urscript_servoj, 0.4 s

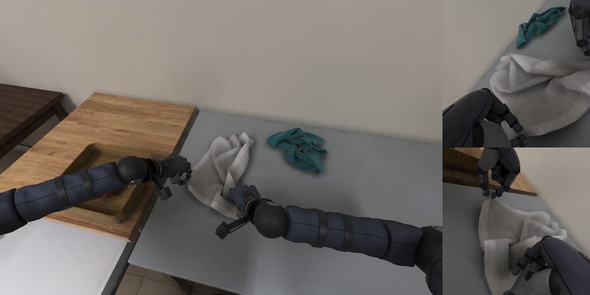R joints 45 33 -85 120 8 -71 67, 419 -15 848, 9 5 -99, 90 42 11, 13, tips 15 27 124, 16 67 125, 6 44 74, -10 40 66, -21 40 59. L joints 41 56 -68 111 41 -37 25, 503 165 856, 12 -9 -99, -78 60 -15, 0, tips 16 -38 123, 16 -55 124, 7 -45 62, -10 -43 56, -22 -42 51. Torso joints 742. Base. Head 5 48. Camera 129 7 1452, 67 6 -74, 9 -100 0
servoj([0.7778, 0.5824, -1.4894, 2.1029, 0.1426, -1.2336, 1.1667]) # right
rq_move(220) # right
set_thumb([0.015, 0.027, 0.124]) # right
set_index([0.016, 0.067, 0.125]) # right
set_middle([0.006, 0.044, 0.074]) # right
set_ring([-0.010, 0.040, 0.066]) # right
set_little([-0.021, 0.040, 0.059]) # right
servoj([0.7156, 0.9724, -1.1925, 1.9309, 0.7099, -0.6511, 0.4317]) # left
rq_move(255) # left
set_thumb([0.016, -0.038, 0.123]) # left
set_index([0.016, -0.055, 0.124]) # left
set_middle([0.007, -0.045, 0.062]) # left
set_ring([-0.010, -0.043, 0.056]) # left
set_little([-0.022, -0.042, 0.051]) # left
set_torso([0.742])
set_base([0.000, 0.000, 0.0000])
set_head([0.0886, 0.8379])

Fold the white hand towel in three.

servoj([0.7170, 0.4980, -1.4616, 2.0629, 0.0668, -1.3965, 1.2833]) # right
rq_move(200) # right
set_thumb([0.015, 0.022, 0.124]) # right
set_index([0.015, 0.072, 0.125]) # right
set_little([-0.021, 0.039, 0.060]) # right
set_thumb([0.017, -0.051, 0.118]) # left
set_index([0.019, -0.043, 0.119]) # left
set_little([-0.021, -0.042, 0.051]) # left
